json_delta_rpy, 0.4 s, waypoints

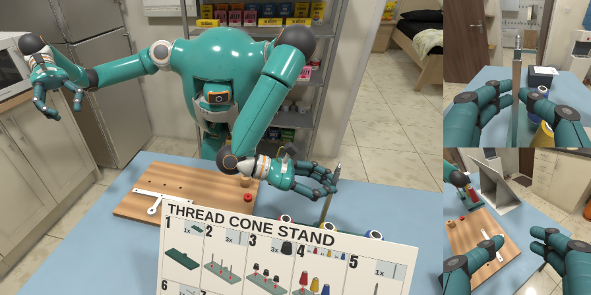R 555 -264 1128, 48 69 -53, 82 -57 0, 34, tips 0 -26 146, 12 25 147, -12 25 147. L 527 416 1001, -11 97 -21, 99 11 0, 4, tips 0 9 144, 12 -12 146, -12 -12 146. Base. Camera 962 313 1409, -75 -27 -60, -30 95 -4

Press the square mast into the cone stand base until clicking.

{"right": {"position": {"x": 0.3, "y": 0.1, "z": -0.4}, "thumb": {"thumb_x": 0.0, "thumb_y": 0.0, "thumb_z": 0.1}, "index": {"index_x": 0.0, "index_y": -0.4, "index_z": 0.4}, "middle": {"middle_x": 0.0, "middle_y": 0.3, "middle_z": 0.3}}, "left": {"position": {"x": 0.3, "y": 0.1, "z": -12.7}, "rotation": {"roll": -0.2, "pitch": 0.1, "yaw": 0.0}, "grip": 0.00, "thumb": {"thumb_x": 0.0, "thumb_y": -21.1, "thumb_z": -12.0}, "index": {"index_x": 0.0, "index_y": 18.0, "index_z": -8.3}, "middle": {"middle_x": 0.0, "middle_y": 19.8, "middle_z": -9.0}}}
